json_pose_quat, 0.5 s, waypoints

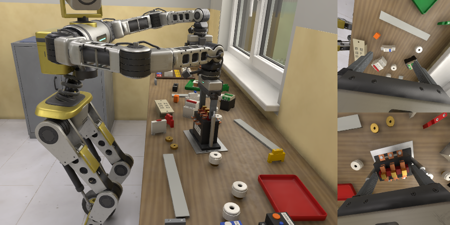R 543 -157 129, 0 0 -100, -31 95 0, 92. L 505 249 225, 0 0 -100, 95 31 0, 110. Base. Camera 480 -1080 502, -8 92 -39, 99 10 3
{"right": {"position": [0.543, -0.157, 0.129], "rotation": [0.001, 0.157, -0.988, -0.001], "gripper": 0.092}, "left": {"position": [0.505, 0.249, 0.225], "rotation": [0.001, -0.586, -0.810, 0.000], "gripper": 0.110}, "base": [0.000, 0.000, 0.000]}

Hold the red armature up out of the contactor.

{"right": {"position": [0.543, -0.157, 0.124], "rotation": [0.000, 0.158, -0.988, -0.001], "gripper": 0.052}}
